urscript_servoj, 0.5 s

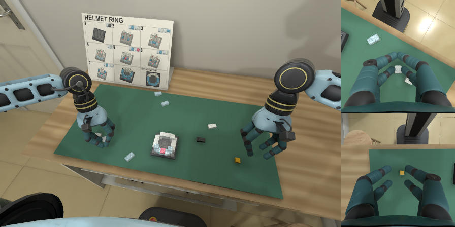R joints 89 56 -92 114 107 -98 -31, 353 -202 931, -37 1 -93, 1 100 0, 27, tips 19 -22 131, 19 21 131, -19 22 131, -19 -22 131. L joints 86 77 -101 118 -78 86 155, 326 287 866, -33 -17 -93, -45 89 0, 0, tips 19 4 131, 19 -8 131, -19 -14 131, -19 14 131. Torso joints 666. Base. Head 10 53. Camera 125 14 1357, 59 10 -80, 17 -98 0
servoj([1.5582, 0.9753, -1.6139, 1.9833, 1.8697, -1.7174, -0.5350]) # right
rq_move(194) # right
set_thumb([0.019, -0.022, 0.131]) # right
set_index([0.019, 0.021, 0.131]) # right
set_middle([-0.019, 0.022, 0.131]) # right
set_ring([-0.019, -0.022, 0.131]) # right
servoj([1.4945, 1.3504, -1.7583, 2.0523, -1.3560, 1.4972, 2.7068]) # left
rq_move(255) # left
set_thumb([0.019, 0.004, 0.131]) # left
set_index([0.019, -0.008, 0.131]) # left
set_middle([-0.019, -0.014, 0.131]) # left
set_ring([-0.019, 0.014, 0.131]) # left
set_torso([0.666])
set_base([0.000, 0.000, 0.0000])
set_head([0.1749, 0.9319])

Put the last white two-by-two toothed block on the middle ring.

servoj([1.5639, 0.9773, -1.6095, 1.9860, 1.8765, -1.7233, -0.5324]) # right
set_index([0.019, 0.022, 0.131]) # right
set_middle([-0.019, 0.023, 0.131]) # right
servoj([1.5963, 0.8120, -1.7659, 1.9030, -1.2545, 1.5347, 2.7497]) # left
set_thumb([0.019, 0.002, 0.130]) # left
set_index([0.019, -0.005, 0.129]) # left
set_middle([-0.019, -0.010, 0.129]) # left
set_ring([-0.019, 0.009, 0.129]) # left
set_torso([0.663])
set_base([0.000, 0.000, -0.0003])
set_head([0.1769, 0.9319])
